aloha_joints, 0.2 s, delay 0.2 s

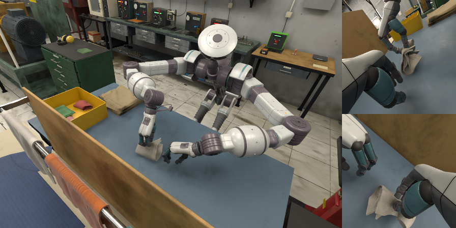R joints 128 34 -86 101 66 -77 58, 809 -20 92, -9 -1 -100, 98 19 -9, 6, tips 23 47 152, 30 72 154, 6 73 154. L joints 123 55 -87 97 113 -44 -33, 806 147 65, 10 -22 -97, -41 88 -24, 25, tips 21 -36 153, 30 -80 155, 6 -81 154. Torso joints 267. Base. Camera 1312 462 825, -65 -45 -61, -60 80 5
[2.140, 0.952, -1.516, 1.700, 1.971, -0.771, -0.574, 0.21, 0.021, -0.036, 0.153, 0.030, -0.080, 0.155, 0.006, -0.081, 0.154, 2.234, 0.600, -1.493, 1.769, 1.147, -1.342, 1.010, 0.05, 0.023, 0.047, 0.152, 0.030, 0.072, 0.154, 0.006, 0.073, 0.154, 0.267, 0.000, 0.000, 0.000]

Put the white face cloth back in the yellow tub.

[2.142, 0.952, -1.515, 1.701, 1.971, -0.772, -0.572, 0.21, 0.021, -0.036, 0.153, 0.030, -0.080, 0.155, 0.006, -0.081, 0.154, 2.288, 0.574, -1.479, 1.701, 1.258, -1.411, 0.961, 0.00, 0.025, 0.072, 0.142, 0.029, 0.055, 0.147, 0.006, 0.063, 0.150, 0.266, 0.000, 0.000, 0.000]
